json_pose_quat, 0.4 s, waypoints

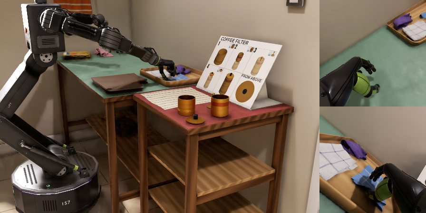R 638 -276 812, 36 7 -93, 92 15 36, 32, tips 15 23 125, 23 70 125, 6 71 126, -10 41 65, -21 39 59. L 485 222 900, -13 -17 -98, -99 -1 13, 39, tips 15 -20 124, 24 -73 126, 6 -74 125, -10 -40 66, -21 -39 59. Base. Camera -235 -1905 1243, 42 85 -31, 89 -45 -1
{"right": {"position": [0.638, -0.276, 0.812], "rotation": [0.115, 0.635, 0.750, 0.145], "gripper": 0.032, "thumb": [0.015, 0.023, 0.125], "index": [0.023, 0.070, 0.125], "middle": [0.006, 0.071, 0.126], "ring": [-0.010, 0.041, 0.065], "little": [-0.021, 0.039, 0.059]}, "left": {"position": [0.485, 0.222, 0.900], "rotation": [0.107, 0.710, -0.696, 0.014], "gripper": 0.039, "thumb": [0.015, -0.020, 0.124], "index": [0.024, -0.073, 0.126], "middle": [0.006, -0.074, 0.125], "ring": [-0.010, -0.040, 0.066], "little": [-0.021, -0.039, 0.059]}, "base": [0.000, 0.000, 0.000]}

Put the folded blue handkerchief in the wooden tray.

{"right": {"position": [0.624, -0.279, 0.825], "rotation": [0.062, 0.643, 0.760, 0.079], "gripper": 0.038, "thumb": [0.015, 0.020, 0.125], "index": [0.023, 0.073, 0.125], "middle": [0.006, 0.074, 0.126], "ring": [-0.010, 0.040, 0.066]}, "left": {"index": [0.024, -0.074, 0.126], "middle": [0.006, -0.074, 0.126]}}
